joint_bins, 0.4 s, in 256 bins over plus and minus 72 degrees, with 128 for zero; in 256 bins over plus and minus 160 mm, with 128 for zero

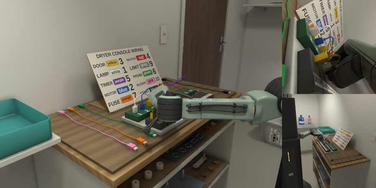R joints 50 21 71 -76 -96 54, 215 -530 916, -74 -9 -67, -35 -80 49, 0, tips 6 56 143, 24 72 151, 8 54 76, -13 51 67. Torso joints 697. Base. Camera 949 -103 1267, -76 -57 -32, -60 80 0

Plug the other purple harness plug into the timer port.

128 128 127 127 128 130 0 128 128 128 128 128 128 128 128 128 128 128 128 128 128 128 128
